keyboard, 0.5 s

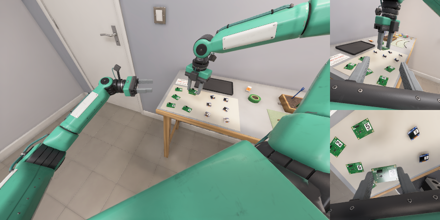R 154 361 472, 0 100 -1, 75 0 -66, 49. L -75 331 466, 100 0 3, 3 1 -100, 62. Camera 462, 0 74 67, 100 0 0

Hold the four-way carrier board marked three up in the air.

R> a34 r24 w1 q31 x13 L> d56 f5 w3
